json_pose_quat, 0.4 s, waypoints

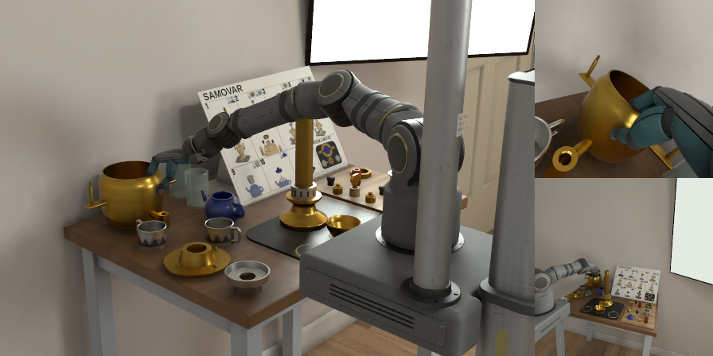R 725 40 97, 20 28 -94, 93 26 28, 0, tips 13 35 104, 19 48 104, 5 43 105. Base. Camera -587 1065 730, 64 -68 -35, -73 -68 -1
{"arm": {"position": [0.725, 0.040, 0.097], "rotation": [0.002, -0.583, -0.793, -0.177], "gripper": 0.000, "thumb": [0.013, 0.035, 0.104], "index": [0.019, 0.048, 0.104], "middle": [0.005, 0.043, 0.105]}, "base": [0.000, 0.000, 0.000]}

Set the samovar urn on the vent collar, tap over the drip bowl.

{"arm": {"position": [0.725, 0.039, 0.121], "rotation": [-0.018, -0.576, -0.791, -0.206], "thumb": [0.017, 0.064, 0.087], "index": [0.018, 0.039, 0.100], "middle": [0.004, 0.027, 0.095]}}
